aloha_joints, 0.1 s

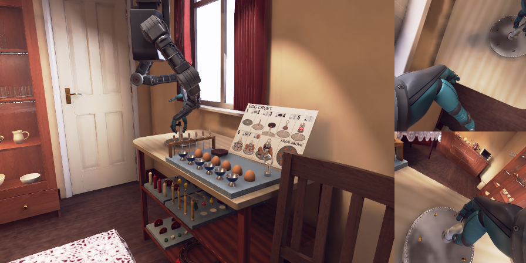R joints 35 23 -97 95 69 -87 -118, 164 -67 81, 0 1 -100, -96 -27 0, 35, tips 15 22 124, 23 71 125, 6 71 125, -10 40 66. L joints -39 19 -7 138 9 -104 12, 143 241 203, -70 11 -71, -71 5 70, 96, tips 15 12 123, 21 -106 124, 4 -106 125, -13 -107 122. Torso joints 634. Base. Camera 163 -1738 436, 7 98 -21, 100 -7 -1
[-0.679, 0.325, -0.126, 2.406, 0.158, -1.818, 0.213, 1.00, 0.015, 0.012, 0.123, 0.021, -0.106, 0.124, 0.004, -0.106, 0.125, -0.013, -0.107, 0.122, 0.618, 0.404, -1.693, 1.663, 1.205, -1.512, -2.053, 0.36, 0.015, 0.022, 0.124, 0.023, 0.071, 0.125, 0.006, 0.071, 0.125, -0.010, 0.040, 0.066, 0.634, 0.000, 0.000, 0.000]

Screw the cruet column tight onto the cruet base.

[-0.681, 0.325, -0.125, 2.407, 0.160, -1.817, 0.213, 1.00, 0.015, 0.012, 0.123, 0.021, -0.106, 0.124, 0.004, -0.106, 0.125, -0.013, -0.107, 0.122, 0.721, 0.271, -1.877, 1.633, 1.150, -1.642, -2.318, 0.36, 0.015, 0.022, 0.124, 0.024, 0.072, 0.125, 0.006, 0.072, 0.125, -0.010, 0.041, 0.065, 0.634, 0.000, 0.000, 0.000]
